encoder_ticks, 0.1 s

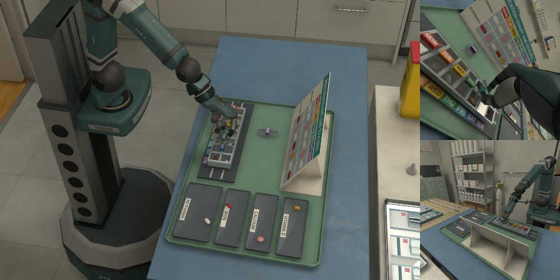R joints 21 -1 126 15 -24, 496 -167 66, -1 -26 -97, 100 -4 0, 1, tips 15 36 124, 16 60 125, 7 44 69. Torso joints 481. Base. Camera 780 -1377 1275, -19 69 -70, 97 23 -3
2286,2041,3478,2221,1775,1,15,36,124,16,60,125,7,44,69,481,0,0,2048

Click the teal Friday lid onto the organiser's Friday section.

2285,2048,3491,2192,1773,0,15,39,123,16,58,124,7,44,69,481,0,0,2048
